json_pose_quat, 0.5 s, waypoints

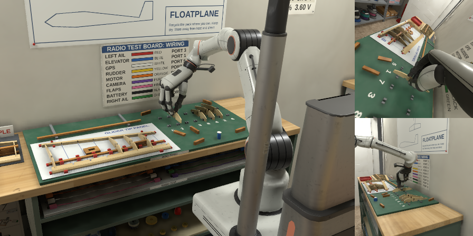R 652 14 64, -1 4 -100, 0 100 4, 0, tips 21 55 177, 33 76 179, 9 76 178, -15 59 84, -31 57 76. Camera -654 720 669, 80 -45 -40, -47 -88 4
{"arm": {"position": [0.652, 0.014, 0.064], "rotation": [0.004, 0.001, -1.000, -0.021], "gripper": 0.000, "thumb": [0.021, 0.055, 0.177], "index": [0.033, 0.076, 0.179], "middle": [0.009, 0.076, 0.178], "ring": [-0.015, 0.059, 0.084], "little": [-0.031, 0.057, 0.076]}}

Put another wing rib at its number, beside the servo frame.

{"arm": {"position": [0.627, 0.087, 0.101], "rotation": [0.003, 0.001, -1.000, -0.021], "thumb": [0.022, 0.060, 0.176], "index": [0.033, 0.073, 0.178], "middle": [0.009, 0.074, 0.177], "ring": [-0.015, 0.060, 0.083], "little": [-0.030, 0.057, 0.076]}}
